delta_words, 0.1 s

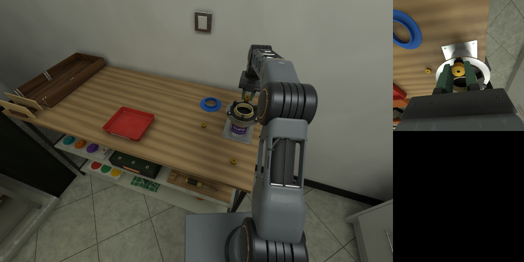R 230 495 621, 1 100 2, 95 0 -32, 25. Base. Head -2 50. Camera 661, 0 77 64, 100 0 0

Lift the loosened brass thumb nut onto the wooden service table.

R left 2 up 19 tipaway 0 close 8 B500500500 E501500
